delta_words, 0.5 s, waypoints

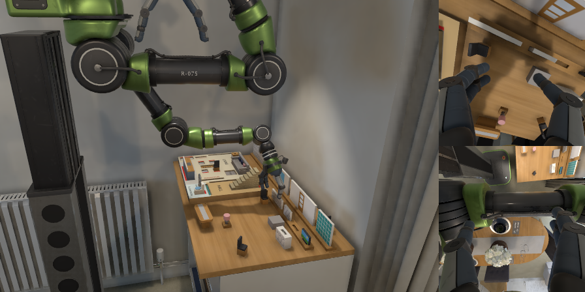R -107 46 793, 0 100 0, 97 0 23, 126, tips 0 -75 146, 12 74 147, -12 74 147. L 221 676 1194, 6 100 5, 52 2 -86, 74, tips 0 46 145, 12 -45 147, -12 -45 147. Base. Camera 1636, 0 37 93, 100 -1 0

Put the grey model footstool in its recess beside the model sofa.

R right 0 L right 9 down 53 near 91 tipaway 1 cw 17 tipright 5 open 1t500500500i500500500m500499500 B500500500
